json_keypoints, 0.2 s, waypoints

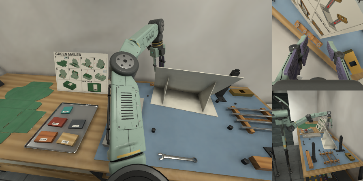R 879 -130 210, 0 -20 -98, -61 77 -16, 44. Base. Camera 240 3 556, 75 3 -66, 3 -100 0
{"arm": {"points": [879.5, -106.4, 327.1, 898.6, -155.1, 214.5, 859.6, -105.8, 204.6]}, "base": [0.0, 0.0, 0.000]}

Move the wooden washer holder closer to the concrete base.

{"arm": {"points": [889.5, -98.7, 311.0, 913.3, -141.8, 197.1, 866.4, -99.5, 189.1]}, "base": [-0.2, -0.1, 0.000]}
